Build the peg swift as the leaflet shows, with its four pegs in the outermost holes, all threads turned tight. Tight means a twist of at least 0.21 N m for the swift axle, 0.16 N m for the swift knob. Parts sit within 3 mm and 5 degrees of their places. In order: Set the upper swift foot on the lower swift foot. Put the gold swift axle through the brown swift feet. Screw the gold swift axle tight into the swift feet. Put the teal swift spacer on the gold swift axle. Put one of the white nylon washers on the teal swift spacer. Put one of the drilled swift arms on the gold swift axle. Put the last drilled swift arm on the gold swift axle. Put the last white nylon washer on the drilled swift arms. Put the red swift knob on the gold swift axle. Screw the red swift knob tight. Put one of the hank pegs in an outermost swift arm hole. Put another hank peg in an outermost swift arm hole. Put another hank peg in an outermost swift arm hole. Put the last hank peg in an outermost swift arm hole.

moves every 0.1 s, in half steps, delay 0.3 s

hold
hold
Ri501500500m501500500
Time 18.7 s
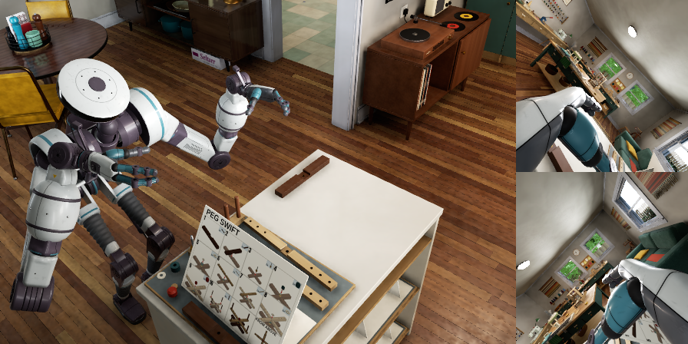C539 R409712532594517531532493406119t521486652i530630654m506630655e310797485 L496753658501512401400502499119t521513652i530370654m506370654e431855727

Ri503500500m502500500
Rm503500500
Ri503501500
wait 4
R500496500 L500498500
R499490502e509496504 L500490500e494486515
R499480502e512490507 L499480502e490474524
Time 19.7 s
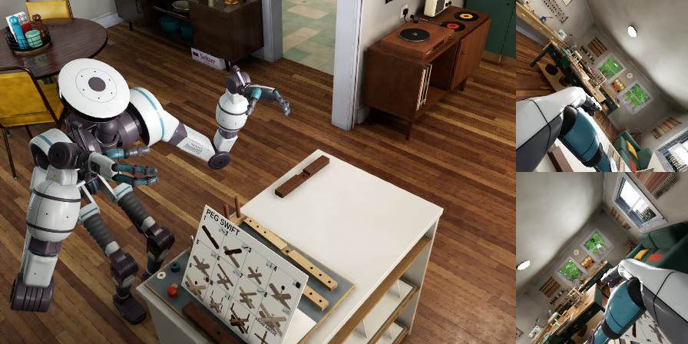C539 R409712532594517531532493406119t521486652i534630654m509630655e311797485 L496753658501512401400502499119t521513652i530370654m506370654e431855727

R499470502e511482509 L499470502e490466524
R497464501e509474508 L499464502e490460522
R498456499e511466509 L498456499e493452521
R500448500e514458508 L498448499e498446521
R499442502498500499500e517452505 L500442500498500499500e504442521
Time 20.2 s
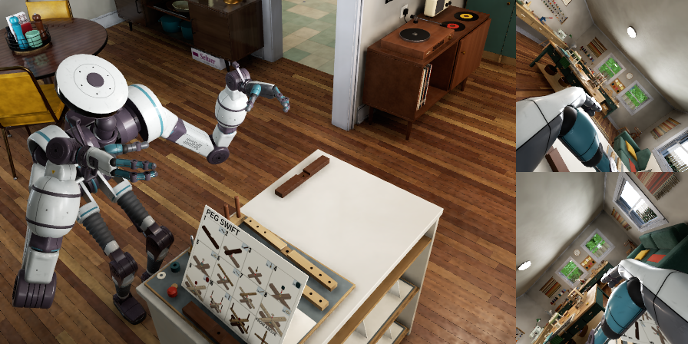C539 R409705533594517531533492406119t521486652i534630654m509630655e313793487 L496746658501512401400502499119t521513652i530370654m506370654e430847732

R499452502e510460507 L501452503e500452515
R500460500e504464506 L499460502e499458508
R500460500e504464506 L500458500e499458506
R500460500e504464506 L501458498e499458506
R500458500e504462506 L500458500e499456506
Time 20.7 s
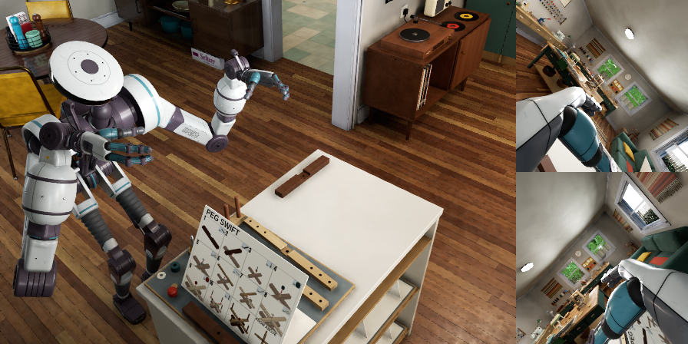C539 R409692533594517531533492406119t521486652i534630654m509630655e316782489 L496733658501512401400502499119t521513652i530370654m506370654e430834736

R500458500e504462506 L500460500e498458506
R499456502e504460506 L497456501e498456506
R499458502e501462507 L497458501e497458503
R499456502e501460507 L500456500e498456504
R500456500e499462508 L500458500e497456503
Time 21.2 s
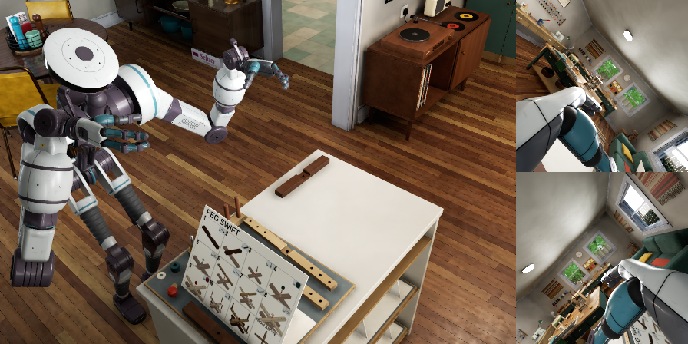C539 R409680533594517531533492406119t521486652i534630654m509630655e318771490 L496721658501511401400502499119t521513652i530370654m506370654e430822738

R500456500e498462510 L499454502e497454503
R497450501e500458511 L499450502501500498500e498452504
R497450501e498456510 L500450500e497452503
R499454502e494460513 L500454500e493454501
R500454500498500499500e494462515 L499454502e493454501
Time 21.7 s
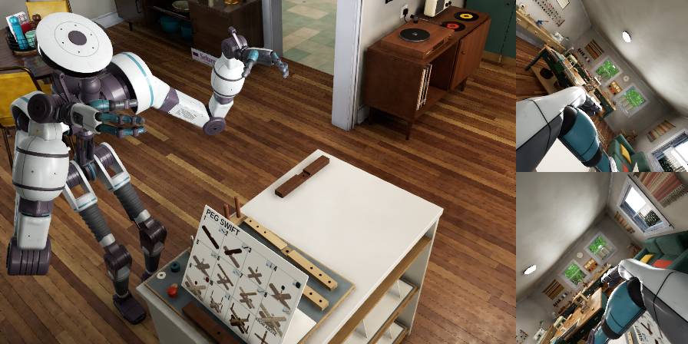C539 R408667533594516531533492406119t521486652i534630654m509630655e318760493 L496709658501512401400503499119t521513652i530370654m506370654e429809739

R499452502e494460515 L499454502e493454501
R499456502e491460516 L500456500e492456499
R500458500e492464518 L500456500e491456501
R498458499e493464521 L499456502e491454501
R501460498e490466524 L500460500e488456502
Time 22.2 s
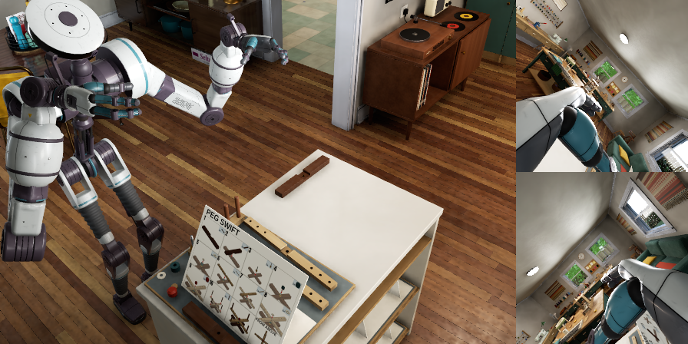C539 R408655534594516531533491406119t521486652i534630654m509630655e316749497 L496696658501512401400503500119t521513652i530370654m506370654e428796739

R503468499502502501500e485472529 L501466498e485460500
R503480497e479482533 L503478499e479466498
R504490495e488494528 L503488499e482476501
R507502494501500503500e501504518 L503500497501498503500e491486507
R507508494e508508506 L504506495
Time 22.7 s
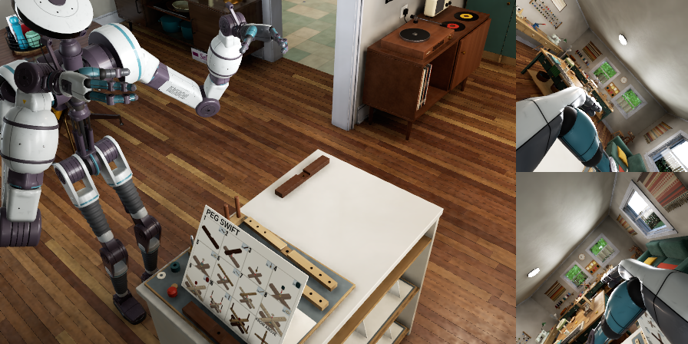C539 R408645533594516531532491406119t521486652i534630654m509630655e313741504 L496687658501512401400503500119t521513652i530370654m506370654e424785738

R503500499
L500496500500500500500
hold
hold
hold
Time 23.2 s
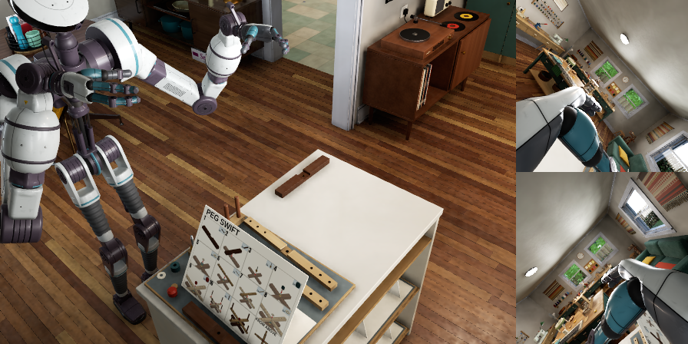C539 R410646532594517531533493406119t521486652i534630654m509630655e313743506 L497687657501512401400502499119t521513652i530370654m506370654e423784739

R502498501
R508502501499500502500e499492497
R514506504498502504500e496486494
R517508507498502506500e493480491
R518512508497504507500e494476489 L499498502
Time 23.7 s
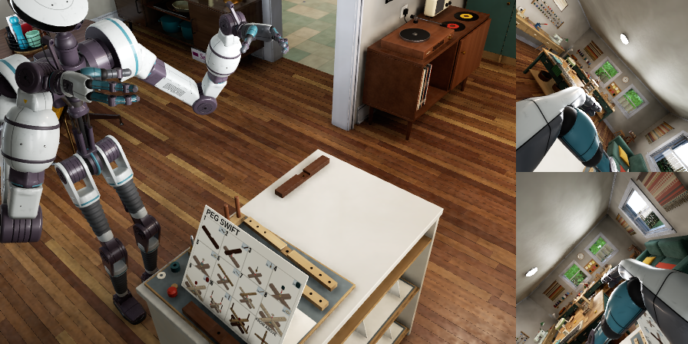C539 R410647532593518531533492406119t521486652i534630654m509630655e313742506 L497687658501512401400502499119t521513652i530370654m506370654e423784739

R523516508496504509500e493472486
R530524506495504511500e491470485
R533528505494506513500e487464486 L500498500
R532532503494508515500e485460485
R530536500494510515500e481458483
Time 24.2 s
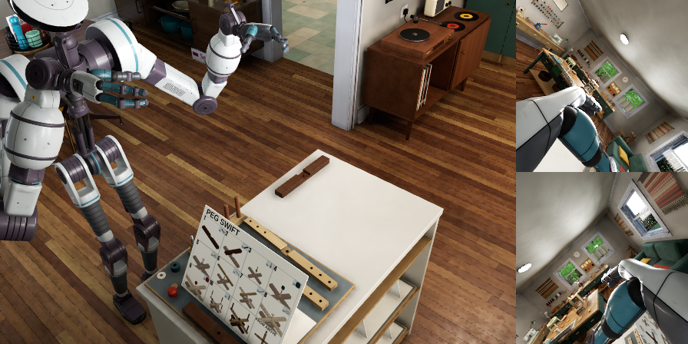C539 R416651534593525527530492405119t521486652i534630654m509630655e311736503 L496687658501512401400502499119t521514652i530370654m506370654e423784739

R531548494493512517500e477458482
R529548489491512516500e477454482
R526554481491514516500e473452482
R523562473492516518500e470452483
R517564466492516518500e467448486
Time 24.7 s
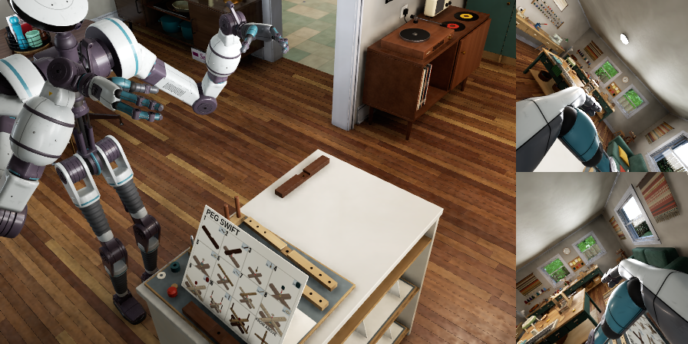C539 R424662533591538517523490403119t521486652i534630654m509630655e307728500 L496687658501512401400502499119t521514652i530370654m506370654e423784739

R510568456490518518500e464448487
R503572447490522518500e462450488
R495574441490522518500e461450490
R486572435488522517500e458450491
R478578425488524517500e456456492
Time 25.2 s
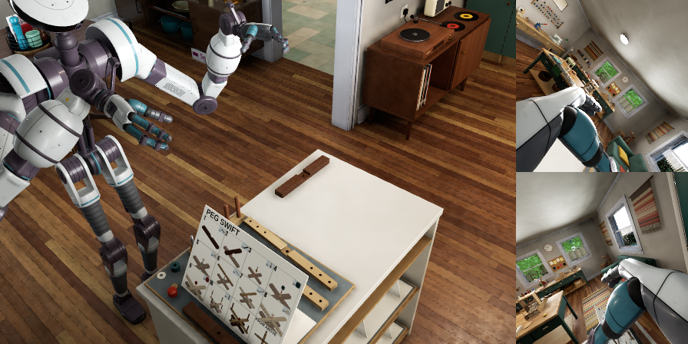C539 R429683521584554497507484402119t521486652i534630654m509630655e297713495 L496687658501512401400502499119t521514652i530370654m506370654e423784739

R468572419489526515500e454456495
R457570414491526516500e451456498
R448570414491526516500e451460498
R441570414490526513500e452464501
R435566413490524513500e451468503
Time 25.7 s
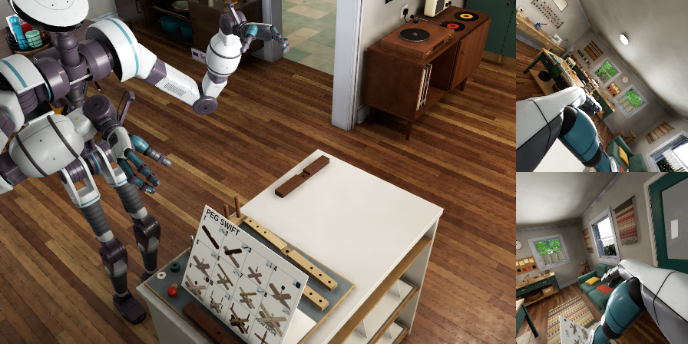C539 R422703500572564474489474404119t521486652i534630654m509630655e284700493 L497687658501512401400502499119t521514652i530370654m506370654e423783739

R430558415491524511500e450470505
R424560419491524511500e455476504
R422552423492522509500e456476507
R422552427492522509500e460480507
R421544435492520509500e457482508
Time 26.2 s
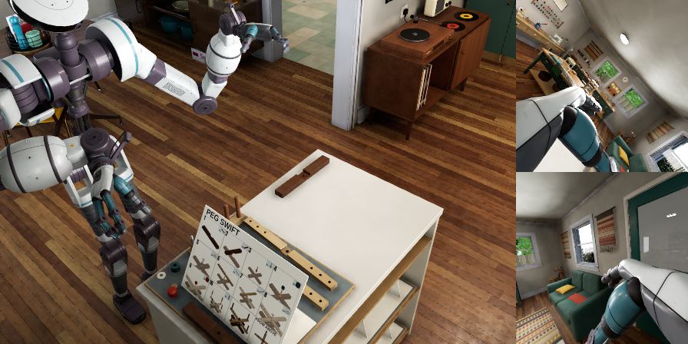C539 R403720476557567453471463412119t521486652i534630654m509630655e270692494 L496687658501512401400502499119t521514652i530370654m506370654e423783739

R422546443494518508500e464488508
R427538447495518507500e466490507
R433534454495516507500e471490507
R438532462495514507500e471492507
R445526470496512505500e475494507
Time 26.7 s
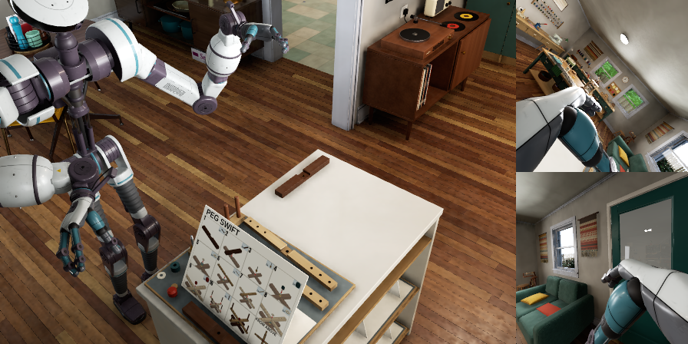C539 R384732460544567441460456420119t521486652i534630654m509630655e261689496 L496687658501512401400502499119t521514652i530370654m506370654e423784739

R452522475497510503500e480496507
R461518479498508504500e485496504
R471514485498506504500e490498502
R482510490e495500502
R492502494
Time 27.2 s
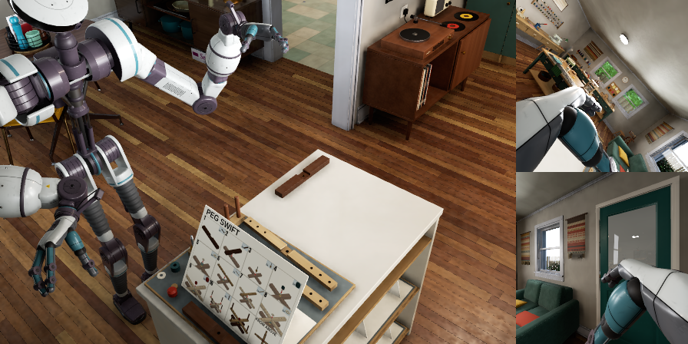C539 R367740450534567434453451426119t521486652i534630654m509630655e252687498 L496687658501512401400502499119t521514652i530370654m506370654e423783739

hold
hold
hold
hold
R500500500 B500501500
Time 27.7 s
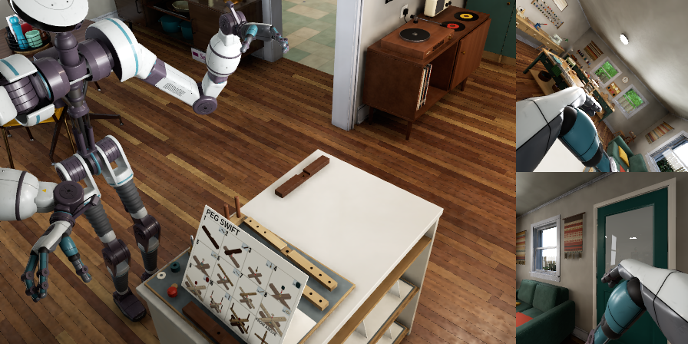C539 R365741449533567433453450427119t521486652i534630654m509630655e251687499 L496687658501512401400502499119t521514652i530370654m506370654e423783739

B500504500
B500509500
B501513500
B501516500
B501519500
B501523500
B501526501
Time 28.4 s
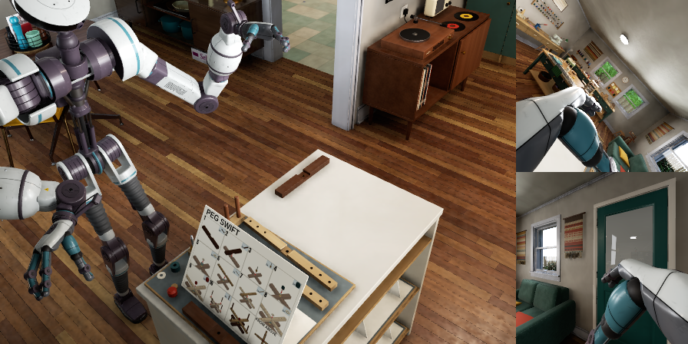C539 R367741451533567433453450427119t521486652i534630654m509630655e255687502 L499687660501512401400502499119t521514652i530370654m506370654e427783743

B501528501
B502530500
B502533500
B502535500
B502537500
